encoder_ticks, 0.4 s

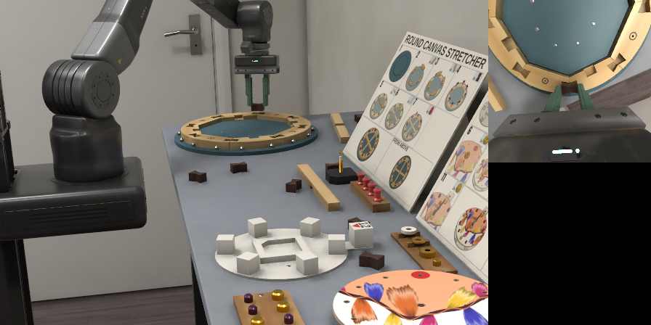R joints -51 53 65 -2 68 -16, 487 410 60, -4 -11 -99, -93 37 0, 31. Torso joints 487. Base. Camera 161 -1666 488, 13 95 -27, 99 -15 -5
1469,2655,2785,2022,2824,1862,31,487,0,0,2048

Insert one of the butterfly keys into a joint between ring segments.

1469,2664,2786,2021,2815,1862,1,487,0,0,2048
